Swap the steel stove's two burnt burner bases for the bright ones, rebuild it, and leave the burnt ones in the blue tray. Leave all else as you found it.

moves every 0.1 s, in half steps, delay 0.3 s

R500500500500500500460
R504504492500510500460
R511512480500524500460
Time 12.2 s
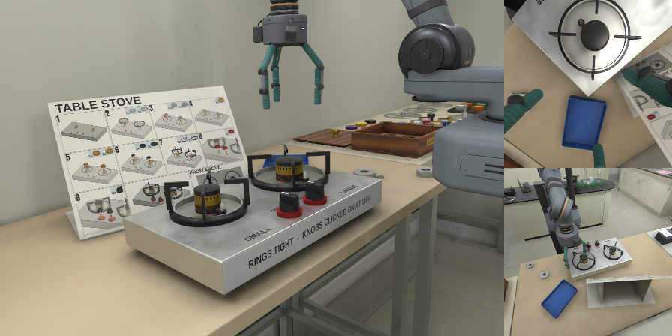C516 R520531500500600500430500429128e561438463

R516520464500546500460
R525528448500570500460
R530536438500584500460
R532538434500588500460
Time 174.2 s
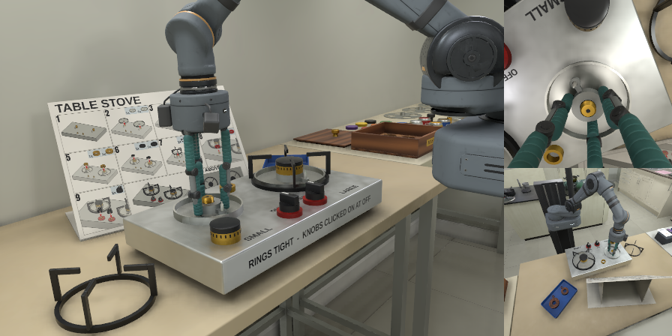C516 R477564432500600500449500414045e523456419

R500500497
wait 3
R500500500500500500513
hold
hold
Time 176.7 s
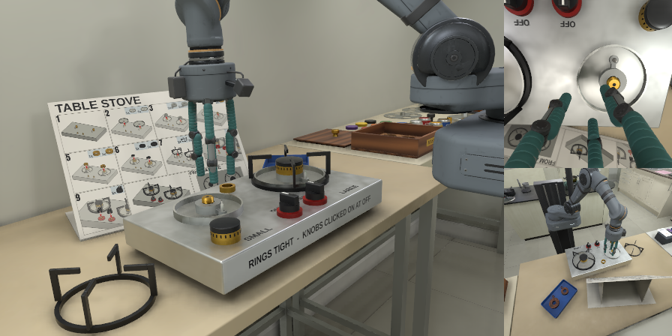C516 R480553446500600500508500400052e528450427

R507518531500444500500
R502510513500468500500
hold
R500500500
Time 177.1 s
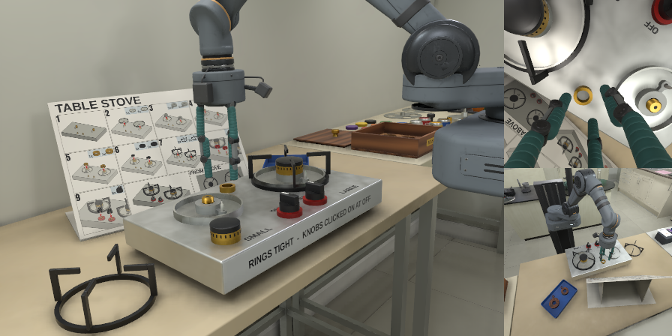C516 R484557459500600499560499420052e528451438

hold
R500500500501500502492
R500510500500502500500
R501522502500504500500
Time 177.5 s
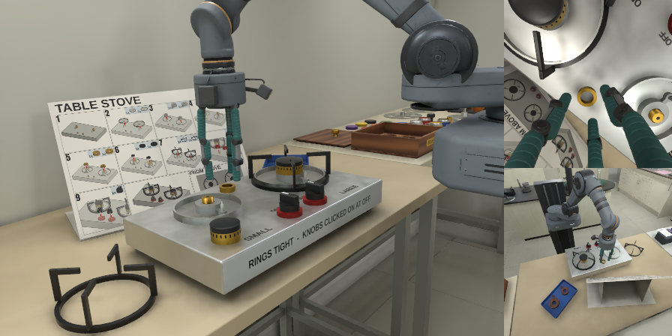C516 R484558460500600500567499425052e528451440

R501528502
R503526500
R500520500
R500512500500500500460
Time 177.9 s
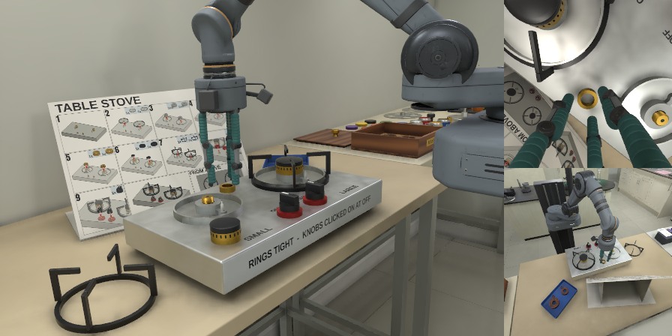C516 R484561461500600500565500424044e527452441

R499506498500500500460
R499502498500498500460
R500500500500496500460
hold
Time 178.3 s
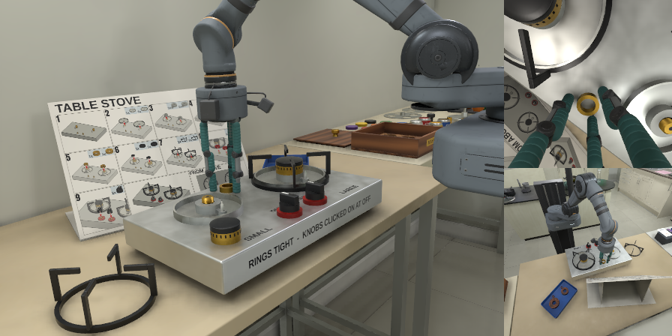C516 R484565461500600500565500424043e526454441

hold
hold
hold
hold
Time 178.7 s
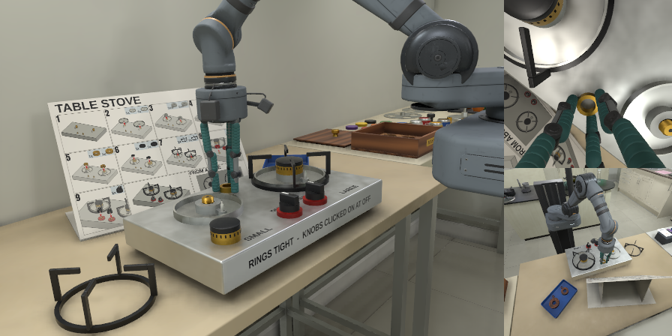C516 R484565461500600500567500425032e525454441

R500486500
R499472498500498500500
R498462494500486500500
R497458485500468500500
